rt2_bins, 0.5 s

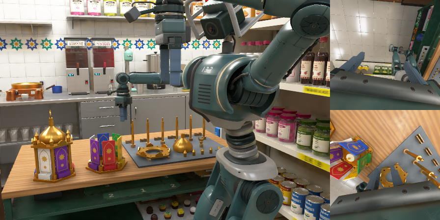R 386 -514 205, 0 0 -100, -38 -93 0, 30. L 305 359 484, 0 0 -100, 0 -100 0, 110. Base. Camera 429 1016 538, -17 -97 -19, -99 17 -1

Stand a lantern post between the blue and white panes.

0 107 83 128 129 128 200 186 128 128 128 128 128 128 0 128 128 128
